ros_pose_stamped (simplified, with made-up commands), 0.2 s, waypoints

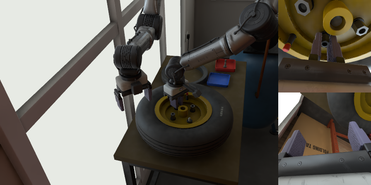R 523 -220 265, 0 0 -100, -70 71 0, 94. L 322 -120 113, 0 0 -100, 82 -57 0, 16. Camera 1198 94 837, -74 -32 -59, -33 94 -10
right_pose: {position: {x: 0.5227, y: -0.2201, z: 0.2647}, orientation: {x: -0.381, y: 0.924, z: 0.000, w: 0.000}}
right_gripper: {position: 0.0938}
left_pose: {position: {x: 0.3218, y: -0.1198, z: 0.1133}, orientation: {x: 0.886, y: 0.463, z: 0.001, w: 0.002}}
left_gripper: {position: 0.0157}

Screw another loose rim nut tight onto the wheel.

right_pose: {position: {x: 0.5232, y: -0.2206, z: 0.2649}, orientation: {x: -0.381, y: 0.925, z: 0.002, w: 0.000}}
left_pose: {position: {x: 0.3215, y: -0.1194, z: 0.1138}, orientation: {x: 0.979, y: 0.205, z: 0.000, w: 0.002}}
left_gripper: {position: 0.0000}
